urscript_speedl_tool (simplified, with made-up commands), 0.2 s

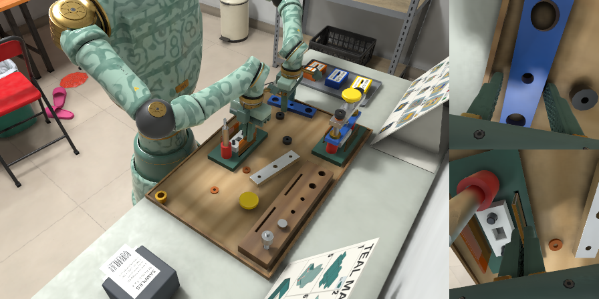R 44 750 798, -6 100 -8, 80 0 -61, 3. L 192 799 1012, 0 100 0, -52 0 -85, 51. Base. Camera 822, -3 71 70, 100 4 0

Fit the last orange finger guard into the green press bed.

right: speedl(in_tool([0.009, 0.005, 0.002, 0.00, 0.00, 0.00]), a=5)
right: rq_move(255)
left: speedl(in_tool([0.000, 0.000, 0.000, 0.00, 0.00, 0.00]), a=5)
left: rq_move(137)
set_base([0.000, 0.000, 0.00])
